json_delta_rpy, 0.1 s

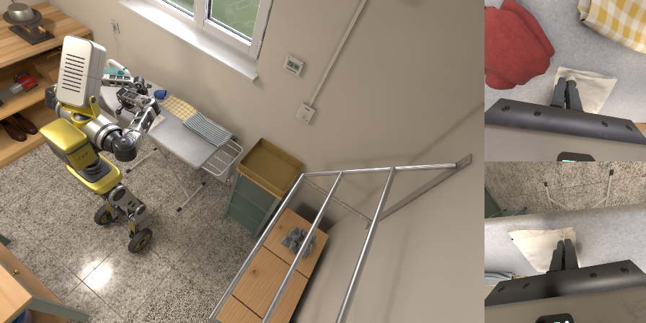R 408 134 903, 23 -18 -96, -7 98 -20, 3. L 497 142 902, 5 -20 -98, 7 -98 21, 5. Base. Camera -334 -902 2195, 56 21 -80, 55 -81 18

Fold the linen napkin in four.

{"right": {"position": {"x": 0.3, "y": 1.8, "z": -0.6}, "rotation": {"roll": 1.0, "pitch": 0.2, "yaw": 0.0}, "grip": 0.14}, "left": {"position": {"x": -0.2, "y": 1.0, "z": -0.3}, "rotation": {"roll": 0.8, "pitch": 0.0, "yaw": 0.0}, "grip": 0.14}}
